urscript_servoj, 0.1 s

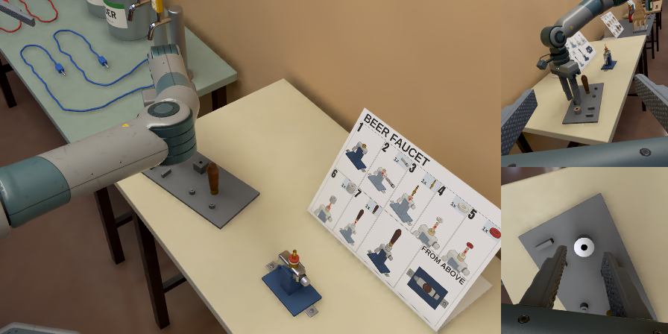R joints 86 5 -103 71 -90 76 0, 660 47 81, 0 0 -100, 92 -38 0, 46. L joints -22 50 43 125 129 -69 122, 408 358 329, 43 -89 -15, -90 -42 -9, 128. Torso joints 805. Base. Camera 143 -991 1209, 40 55 -73, 81 -59 0
servoj([1.5002, 0.0824, -1.7986, 1.2456, -1.5693, 1.3244, -0.0067]) # right
rq_move(162) # right
servoj([-0.3839, 0.8702, 0.7484, 2.1786, 2.2574, -1.2036, 2.1371]) # left
rq_move(0) # left
set_torso([0.805])
set_base([0.000, 0.000, 0.0000])

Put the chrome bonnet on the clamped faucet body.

servoj([1.4630, 0.0708, -1.8144, 1.2129, -1.5909, 1.2961, -0.0197]) # right
